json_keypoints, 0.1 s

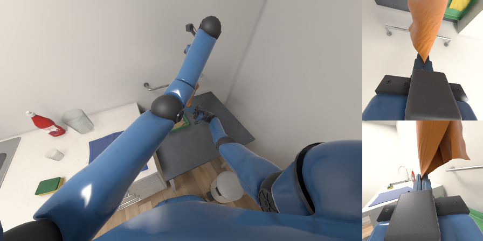R 653 -142 1051, 27 86 44, 95 -30 0, 5. L 716 -167 1317, 59 14 -79, -24 97 0, 6. Base. Head -10 52. Camera 104 -13 1631, 60 -11 -79, -17 -98 0
{"right": {"points": [620.2, -244.4, 998.5, 640.8, -137.9, 1051.4, 664.7, -145.4, 1051.3]}, "left": {"points": [644.8, -184.6, 1411.8, 712.9, -154.6, 1316.8, 719.0, -179.8, 1316.8]}, "base": [0.0, 0.0, 0.000], "head": [-0.176, 0.909]}

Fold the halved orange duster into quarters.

{"right": {"points": [620.0, -244.3, 998.4, 640.9, -137.9, 1051.2, 664.5, -145.4, 1051.2]}, "left": {"points": [644.7, -184.5, 1411.9, 712.9, -154.9, 1316.9, 718.9, -179.4, 1316.9]}, "base": [-0.2, -0.1, 0.000]}
